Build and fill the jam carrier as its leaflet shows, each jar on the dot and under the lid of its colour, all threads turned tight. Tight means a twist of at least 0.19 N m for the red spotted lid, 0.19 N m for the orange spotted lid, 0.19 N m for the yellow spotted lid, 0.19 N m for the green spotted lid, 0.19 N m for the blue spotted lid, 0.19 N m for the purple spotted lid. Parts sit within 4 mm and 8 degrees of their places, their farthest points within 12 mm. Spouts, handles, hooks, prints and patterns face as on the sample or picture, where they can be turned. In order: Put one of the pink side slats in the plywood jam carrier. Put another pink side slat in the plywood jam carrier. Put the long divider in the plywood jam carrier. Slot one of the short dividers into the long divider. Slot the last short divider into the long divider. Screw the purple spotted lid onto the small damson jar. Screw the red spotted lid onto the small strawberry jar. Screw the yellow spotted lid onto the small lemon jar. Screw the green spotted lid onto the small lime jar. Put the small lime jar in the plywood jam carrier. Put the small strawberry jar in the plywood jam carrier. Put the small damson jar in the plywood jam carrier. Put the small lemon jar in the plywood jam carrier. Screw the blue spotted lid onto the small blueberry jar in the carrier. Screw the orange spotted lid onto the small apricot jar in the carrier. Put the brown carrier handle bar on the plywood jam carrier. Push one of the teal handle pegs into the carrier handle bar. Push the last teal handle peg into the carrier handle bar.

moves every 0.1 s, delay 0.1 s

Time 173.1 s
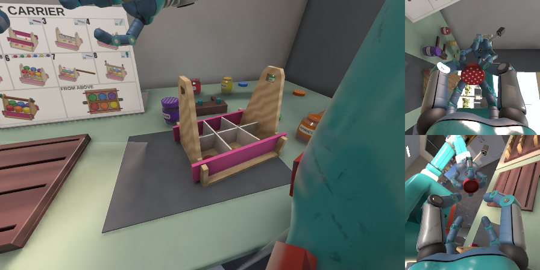C538 R466487312454529416510596527056t500466623i534500623m500535623r466500623e561459355 L451488293555509583446427543037t500526623i525500623m500475623r475500623e384462190 E451538

R528499523530495487500 L505508498484510523500i486502494r514502495e504480510
R528500522530495487500 L505509498482511524500i486502494r514502495e505490513
R527500521530495488500 L504510498482511524500t500488495i486502494r514502495e509483521
R528500521530495488500 L507510497482512524500i486502494r514502494e514472527
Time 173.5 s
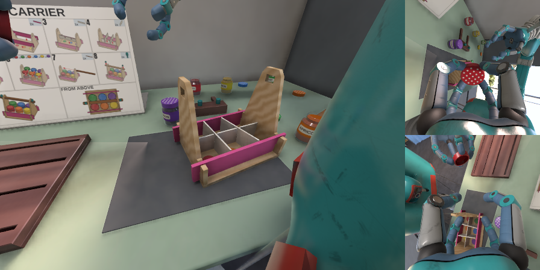C538 R478489322469570436524571567056t500466623i534500623m500535623r466500623e566445352 L453493292557545569478428566037t500526623i525500623m500475623r475500623e386453195 E451538

R529500522530495487500 L508510497482512525500i486502495r514502495
R528500521529495487500 L507510497481512525500i486502495r514502495
R524501519526495489500 L506511498481511525500i486502495r514502495
R521501516523496490500 L507511498482511525500i486502495r514502495e533477539
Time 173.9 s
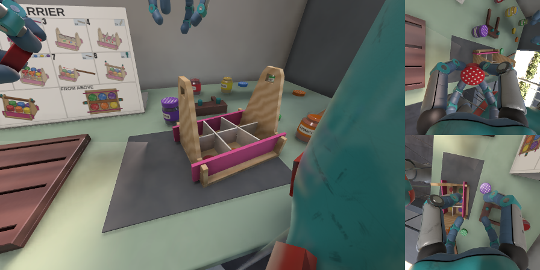C538 R490490333488595473528530591056t500466623i534500623m500535623r466500623e569438350 L456499290544580541515448584037t500526623i525500623m500475623r475500623e394442208 E451538

R516500511517497493500 L508511498483511524500i485502495r514502495e538479539
R510499506511498496500 L509512497483511523500i485502495r514502495e541484538
R505499503505499498500 L511516495486510520500i485502494r514502494
L514519493489507515500i485502494r514502495
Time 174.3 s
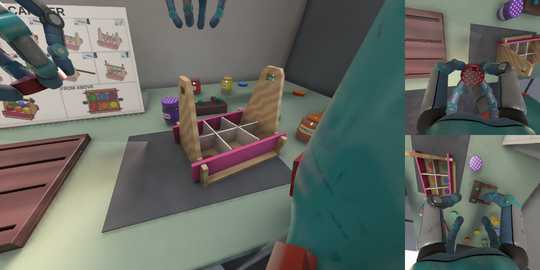C538 R498491339499600499525501597056t500466623i534500623m500535623r466500623e570436349 L458505289516598512543482588037t500526623i525500623m500475623r475500623e410433225 E451538

R501499499500500499500 L518524490493504509500i485502494r514502495
R500499499 L522528488497502505500i485502494r514502495
L523531487i485502494r514502495e513510513
L523531486i485502494r514502495e513510512
